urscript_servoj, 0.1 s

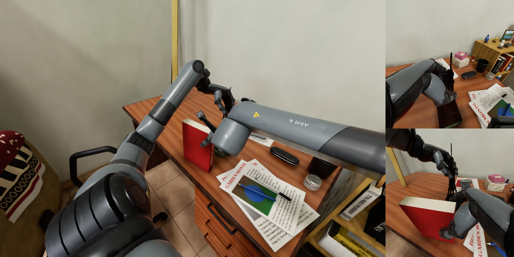R joints 109 5 -83 72 -117 47 -65, 442 375 173, -6 62 -78, 99 11 1, 60, tips 17 8 123, 27 84 124, 6 85 124, -16 84 121. L joints 26 59 16 87 88 -87 16, 595 427 223, -3 -61 -79, -100 5 -1, 20, tips 17 -27 123, 25 -63 125, 6 -64 125, -14 -62 121. Torso joints 510. Camera 106 68 542, 52 63 -58, 77 -63 0
servoj([1.9108, 0.0829, -1.4546, 1.2598, -2.0383, 0.8232, -1.1269]) # right
rq_move(95) # right
set_thumb([0.017, 0.008, 0.123]) # right
set_index([0.027, 0.084, 0.124]) # right
set_middle([0.006, 0.085, 0.124]) # right
set_ring([-0.016, 0.084, 0.121]) # right
servoj([0.4618, 1.0248, 0.2732, 1.5112, 1.5339, -1.5149, 0.2778]) # left
rq_move(202) # left
set_thumb([0.017, -0.027, 0.123]) # left
set_index([0.025, -0.063, 0.125]) # left
set_middle([0.006, -0.064, 0.125]) # left
set_ring([-0.014, -0.062, 0.121]) # left
set_torso([0.510])

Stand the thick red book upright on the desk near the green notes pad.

servoj([1.9107, 0.0818, -1.4546, 1.2582, -2.0375, 0.8231, -1.1281]) # right
rq_move(99) # right
set_thumb([0.017, 0.009, 0.123]) # right
set_middle([0.006, 0.086, 0.124]) # right
servoj([0.4624, 1.0243, 0.2731, 1.5087, 1.5349, -1.5154, 0.2771]) # left
rq_move(241) # left
set_thumb([0.020, -0.061, 0.109]) # left
set_index([0.023, -0.042, 0.116]) # left
set_middle([0.006, -0.051, 0.119]) # left
set_ring([-0.014, -0.059, 0.120]) # left
